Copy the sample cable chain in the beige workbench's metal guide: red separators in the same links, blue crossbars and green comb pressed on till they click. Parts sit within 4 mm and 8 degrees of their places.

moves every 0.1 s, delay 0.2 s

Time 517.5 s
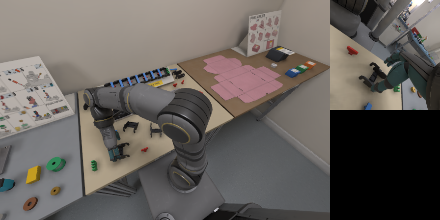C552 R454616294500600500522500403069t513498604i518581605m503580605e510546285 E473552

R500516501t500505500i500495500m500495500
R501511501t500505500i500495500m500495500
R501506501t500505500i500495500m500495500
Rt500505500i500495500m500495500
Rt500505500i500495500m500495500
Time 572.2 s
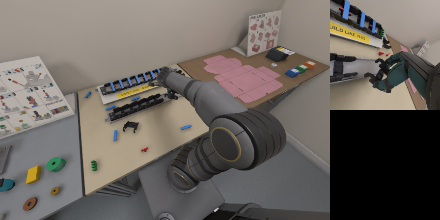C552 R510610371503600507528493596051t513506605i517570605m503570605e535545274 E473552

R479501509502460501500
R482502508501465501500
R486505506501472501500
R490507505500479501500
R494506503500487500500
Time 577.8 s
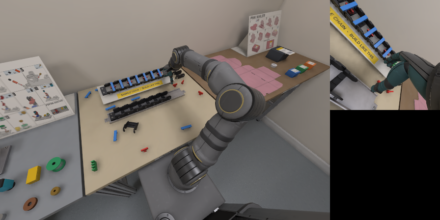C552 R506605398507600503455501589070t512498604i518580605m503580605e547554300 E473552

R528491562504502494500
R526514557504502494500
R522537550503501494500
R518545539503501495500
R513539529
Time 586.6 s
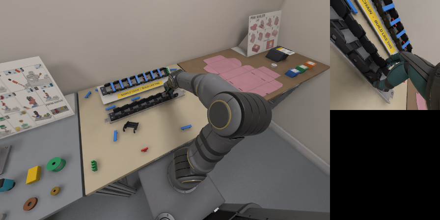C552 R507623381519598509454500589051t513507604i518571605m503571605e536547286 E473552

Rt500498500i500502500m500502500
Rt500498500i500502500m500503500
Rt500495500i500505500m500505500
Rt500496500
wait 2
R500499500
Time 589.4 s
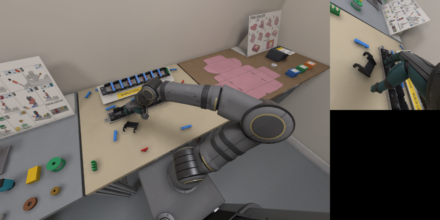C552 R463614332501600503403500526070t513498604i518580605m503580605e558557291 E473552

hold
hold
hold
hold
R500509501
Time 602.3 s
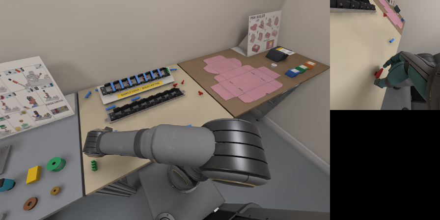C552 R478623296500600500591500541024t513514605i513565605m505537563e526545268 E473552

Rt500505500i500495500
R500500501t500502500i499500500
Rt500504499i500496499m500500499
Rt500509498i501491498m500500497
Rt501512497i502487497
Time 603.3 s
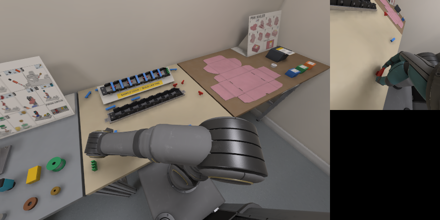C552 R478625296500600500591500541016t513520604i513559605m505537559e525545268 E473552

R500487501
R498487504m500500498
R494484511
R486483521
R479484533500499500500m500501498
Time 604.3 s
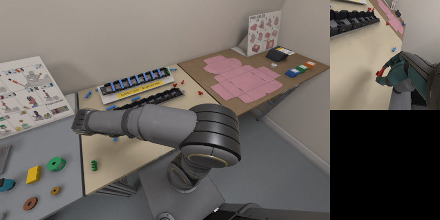C552 R469614310500600499591500542016t513520604i513559605m505538553e518545276 E473552

R463496556501498501500
R464498554
R467500550
R472503542
R478506533501499500500
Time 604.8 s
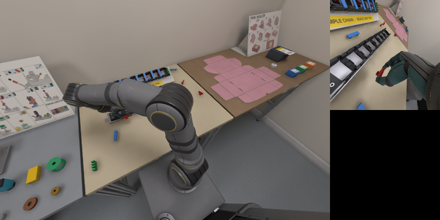C551 R452611331500600499590500543016t513520604i513559605m505538553e501549291 E473552

R485507523
R492505513
hold
hold
hold
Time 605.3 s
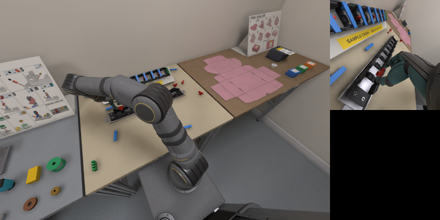C551 R443613344500600499590500544016t513520604i513559605m505538553e492557300 E473552

R500508500500499501500
R500516500500498501500
R500520500
R500517500
R500512500
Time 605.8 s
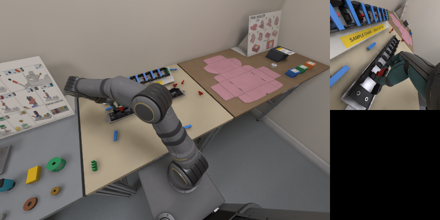C551 R442617345499600500589501545016t513520604i513559605m505538553e492557300 E473552

R500508501
R501506501t500512497i502487497
R501504501
R501503500
R500502500
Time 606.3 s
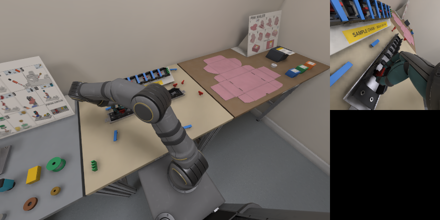C551 R442621345499600500589501546016t513520604i513559605m505538553e491558301 E473552

R500502500
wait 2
Rt500506499i500493499
R501500501t500499500i500499500
Ri500501500
Rt500498500i500502500
Rt500498500i500502500
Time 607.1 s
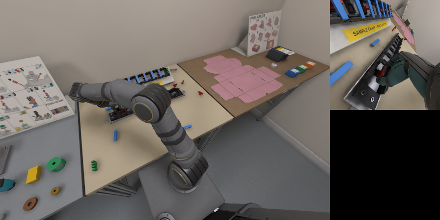C551 R442622345499600500589501546018t512519604i513560605m505538553e491558301 E473552

Rt500497500i500503500
Rt500496500i500504500m500499503
Rm500500505
Rm500500505
Rt501499500m500500505
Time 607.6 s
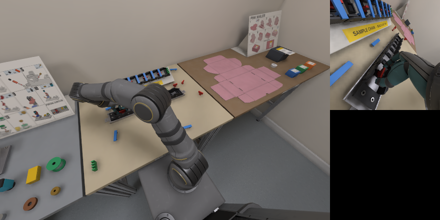C551 R442622345499600500589501546023t512515604i513564605m505537554e491558301 E473552

R500497500t501499500m500499504
R500492500m500499504
R501488500
R501487501
R505487504t500498500i500502500
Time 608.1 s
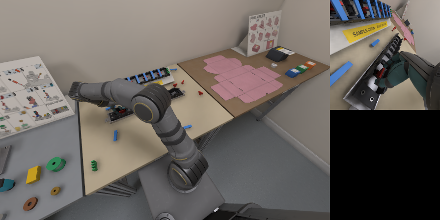C551 R442621345499600500589501546025t513513604i513566605m505537561e491558301 E473552

R513485510
R525485519t500498500
R537489529
R546493537
R553495542
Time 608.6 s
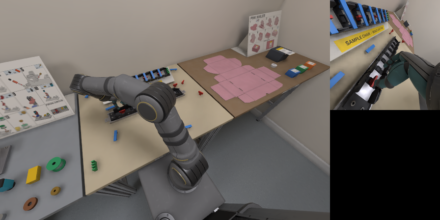C551 R447615349499600500589501546028t513512604i513567605m505537562e494556300 E473552

R557496544
R559497546
R559498546500501499500
R559499546
R559500546
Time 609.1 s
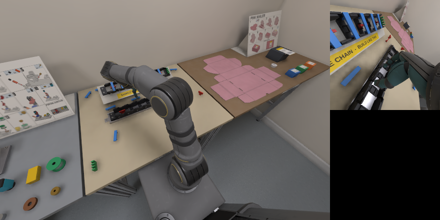C551 R470613367499600499589501546028t513511604i513567605m505537562e504552300 E473552

R559501546
R559502546
R559503546
R556503544501501500500
R550503539
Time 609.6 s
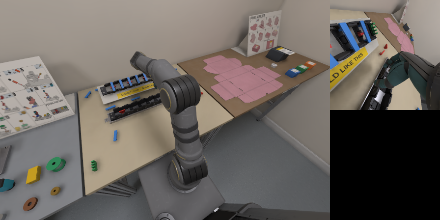C551 R496614387500600499589501545028t513511604i513567605m505537562e509552304 E473552

R541503533
R532503525
R522502517
hold
R504500503
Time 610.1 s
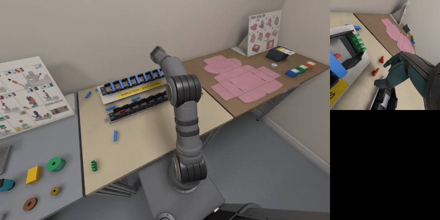C551 R515615402500600499590501544028t513511604i513567605m505537562e513557313 E473552

R501499501
hold
hold
R500508500500501500500
R500516499
R500522499500501500500
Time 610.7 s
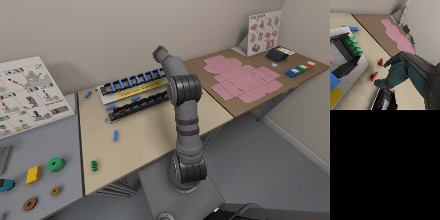C551 R517615403500600500590500544028t513511604i513567605m505537562e514558314 E473552

R501521499t500503500i500497500e503503504
R501516500t500506500i500495500
R501511500i500495500
R500506500t500505500i500495500
Rt500504500i500494500
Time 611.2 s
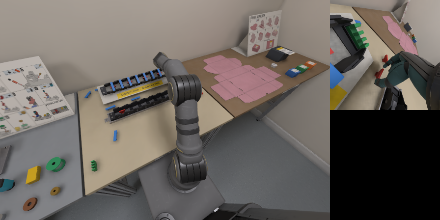C552 R516625406500600500590500543023t513515604i513564605m505537562e514561318 E473552

R500501500t500504500
Rt500504500
Ri500496499
Rt501507499i501491498m500500498
Rt501511497i502487496m500500497
Rt501512497i502488497
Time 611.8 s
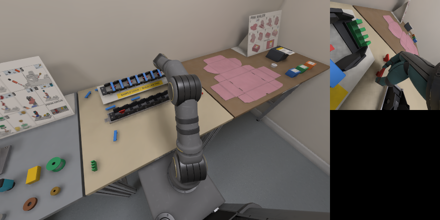C552 R516626406500600500590500544017t513518605i513560606m505537562e514561318 E473552

Rt501513497i502487497m500500497
R500499500i501488497
R500495500m500500497
R500490500
R500487501
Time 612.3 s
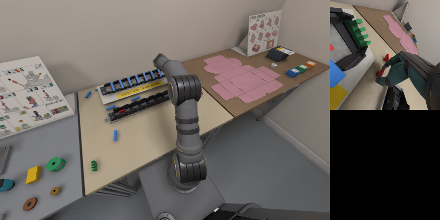C552 R516626406500600500590500543016t513519604i514558605m505537558e514561318 E473552

R499487499m500500498
R492485493
R483481485
R471479475m500501498
R461481465500499500500
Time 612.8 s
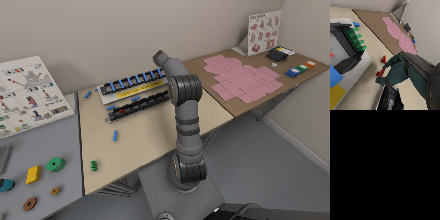C552 R515621405500600500590500543016t513519604i513558605m505537555e514560317 E473552

R453483458
R448484453499499500500
R446489451499499500500
R445495450499499500500
R444500450499499500500
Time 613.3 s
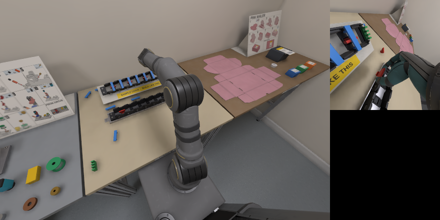C552 R498613390500600501590500545017t513519604i513558605m505538553e511554307 E473552

R445503451499499500500
R450505455499499500500
R456506460
R465506468499499500500
R474506477
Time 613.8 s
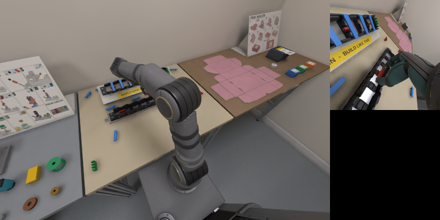C552 R475613369500600500589500546017t513519604i513558605m505538553e507551299 E473552

R485504487
hold
hold
hold
hold
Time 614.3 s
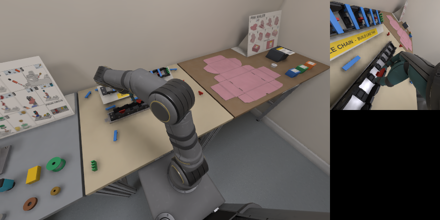C552 R464615359500600500588500547017t513519604i513558605m505538553e504552298 E473552

R500509500
R500517500500501501500
R500520500
R500517501
R501512501
R501508501
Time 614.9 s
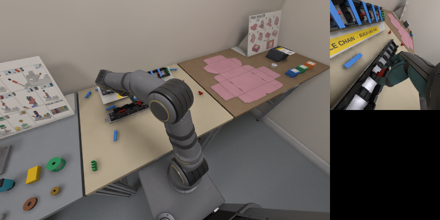C552 R464619359499600500589501546017t513519604i513558605m505538553e503552299 E473552

R501506500
R500504500
R500504500
R500503501
hold
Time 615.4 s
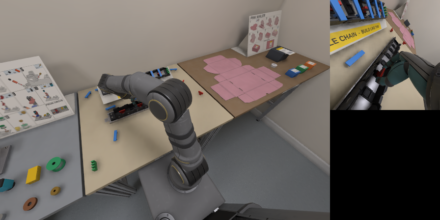C552 R464623359499600500589501546017t513519604i513558605m505538553e502553300 E473552

hold
Rt501510498i501491498
Rt500503500i500497500
Rt500499500i500501500
Rt500499500i500501500
Rt500498500i500502500
Rt500498500i500502500
Rt500495500i500505500m500500501
Rt500497500m500499505
Rm500499506
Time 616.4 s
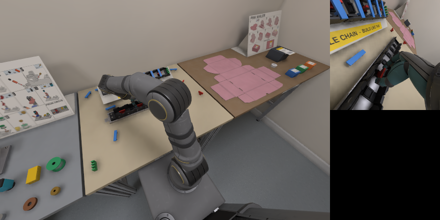C552 R464624359499600500589501546021t512516605i512561605m505538553e502553300 E473552

Rm500499506
R501498500i500501500m500500505
R501494500
R501490500
R500488501
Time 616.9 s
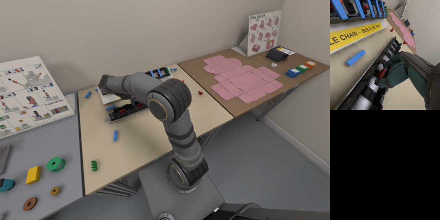C552 R464624359499600500589501546025t512513605i512565605m505536561e502553300 E473552

R502488502t500498500i500502500
R509486508500498500500
R518484515500496500500
R531486526500493500500
R542490535500491499500
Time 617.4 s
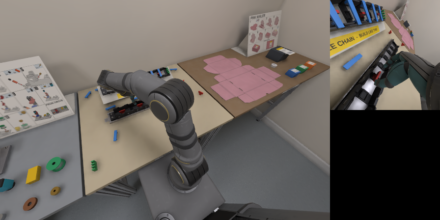C552 R466619360499600500588501547027t512512605i512567605m505537562e503552299 E473552

R551493543501489500500
R556495547501487500500
R560497549501487500500
R560498549500487500500
R560499549500487500500
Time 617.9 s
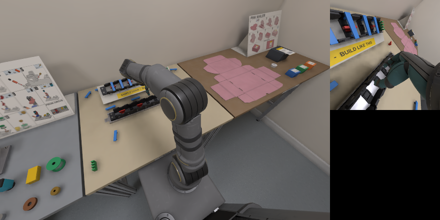C552 R485615377499600500580501560028t512511605i512567605m505537562e510550297 E473552

R560500550501486500500e516504516
R560502550501486500500
R560503549501487500500
R555504545501488500500
R548504540501489500500
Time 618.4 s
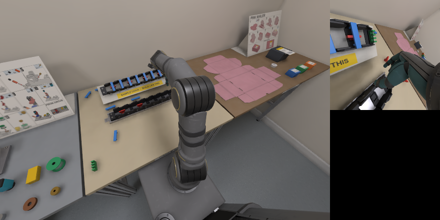C552 R510615398499600499566501575028t512511605i512567605m505537562e516551303 E473552

R538504532501491500500
R528503524501494500500
R516502514
hold
R502500502
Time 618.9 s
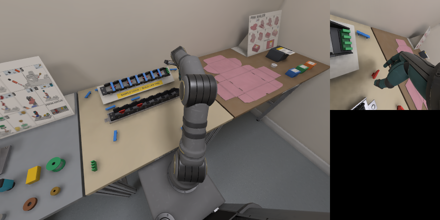C552 R528617413499600499556501583028t512511605i512567605m505537562e522556312 E473552

hold
hold
R500508500
R500516500
R500521500
R500521500t500503500i500497500
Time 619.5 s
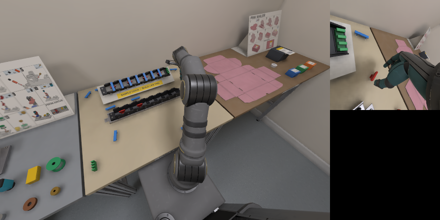C552 R529617414499600500555500583028t512511605i512567605m505537562e522557313 E473552

R500516500t500506500i500495500
R500512500i500495500
Rt500505500i500495500
R500503500t500504500i500495500
Rt500504500i500495500
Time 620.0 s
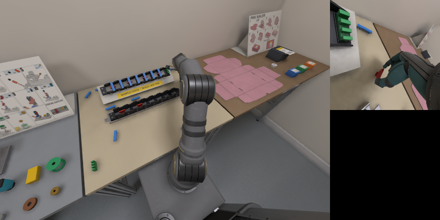C552 R529625414499600500555500583022t512516605i512563605m505537562e522558315 E473552

Rt500505500i500495500
Rt501503499i501496499
Rt501507498i501492498m500500498
Rt501512497i502488497m500500497
hold
Rt500513497i501488497m500500497
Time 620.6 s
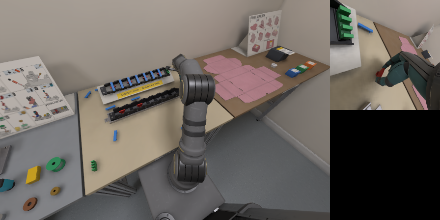C552 R529626414499600500555500583016t513519604i513559605m505537561e522558315 E473552

Rt501512497
R500495500m500500497
R500490500
R500487500
R499487500m500500498
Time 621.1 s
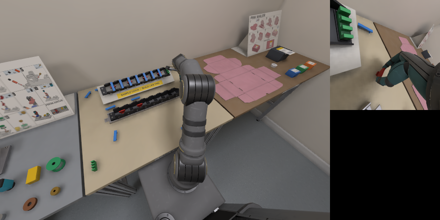C552 R529625414499600500555500583016t513519604i512559605m505537557e522558315 E473552

R494484494500502499500
R486480487500504499500
R476479476500508500500m500501498
R467480468500511500500
R460482461500513500500
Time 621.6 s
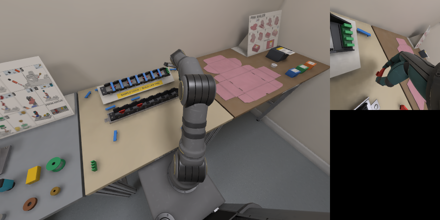C552 R526618411500600500558500582016t513519604i512559605m505537555e521556312 E473552

R456485457499514500500
R454490454499515500500
R454496454499515500500
R453500454499516500500
R454503455499516500500
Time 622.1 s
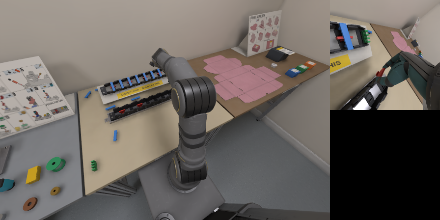C552 R509612393500600501573500569016t513519604i512559605m505538553e516551301 E473552

R458505458499514500500
R463506463499512500500
R471506471499510500500
R478507478500508500500
R487505487
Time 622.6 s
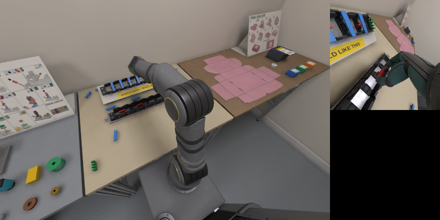C552 R491613375500600500585500552016t513519604i512559605m505538553e512549295 E473552

hold
hold
R500500500499500500500
hold
hold
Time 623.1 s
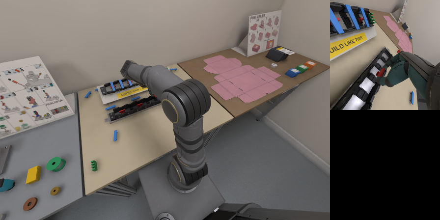C552 R486615371500600501588500547016t513519604i512559605m505538553e511549295 E473552

R500509501
R500517501500501501500
R500520501t500512497
R500517501
R500512501
